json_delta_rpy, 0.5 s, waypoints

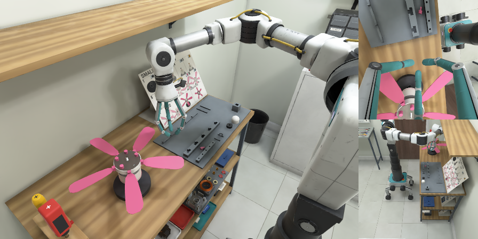R 505 -31 982, -15 3 -99, -75 65 13, 21, tips 0 -17 199, 15 8 200, -15 9 199. Base. Camera 95 470 1544, 47 -63 -61, -80 -60 0

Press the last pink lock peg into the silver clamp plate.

{"arm": {"position": {"x": -58.3, "y": -141.7, "z": -126.9}, "rotation": {"roll": -3.9, "pitch": 6.9, "yaw": -9.0}, "thumb": {"thumb_x": 0.0, "thumb_y": 0.5, "thumb_z": -0.2}, "index": {"index_x": -0.8, "index_y": -0.8, "index_z": -0.7}, "middle": {"middle_x": 0.2, "middle_y": 0.1, "middle_z": 0.1}}, "base": {"forward": -0.1, "left": 0.1, "turn_left": 0.0}}
